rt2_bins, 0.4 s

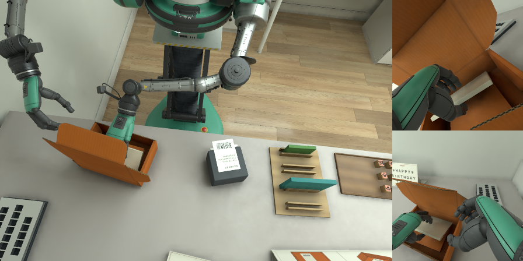R 493 -323 1051, 10 61 -78, 99 -15 1, 40, tips 15 20 124, 21 75 125, 4 74 125, -13 74 122, -27 77 109. L 530 -187 919, 34 -5 -94, -92 19 -34, 36, tips 15 -21 124, 21 -72 125, 4 -73 125, -13 -73 122, -28 -75 109. Base. Camera 815 67 1689, -45 1 -89, -9 99 6

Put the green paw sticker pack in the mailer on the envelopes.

0 128 128 128 128 128 128 150 128 128 128 128 128 128 128 128 128 128 128 128 128 128 128 109 132 136 138 179 131 159 128 128 128 128 128 128 128 128 128 128 128 128 128 128 128 128 128 128
